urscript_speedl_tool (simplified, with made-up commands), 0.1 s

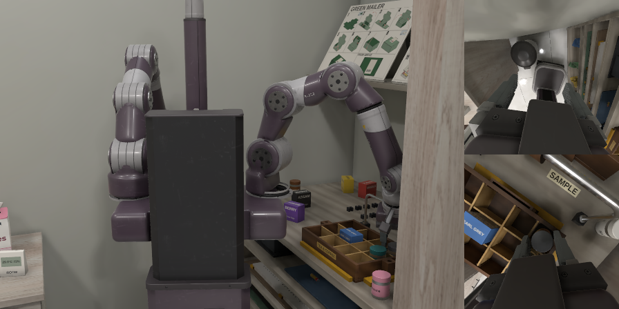R 433 539 1250, 15 93 33, 91 0 -40, 48. L -259 472 1695, 0 100 0, 100 0 2, 94. Base. Camera 605, 0 22 97, 100 1 0

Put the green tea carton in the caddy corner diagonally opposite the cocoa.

right: speedl(in_tool([0.042, -0.010, -0.091, 0.02, 0.01, 0.00]), a=5)
right: rq_move(123)
left: speedl(in_tool([-0.002, 0.003, -0.001, 0.00, 0.00, 0.00]), a=5)
left: rq_move(0)
set_base([0.000, 0.000, 0.00])
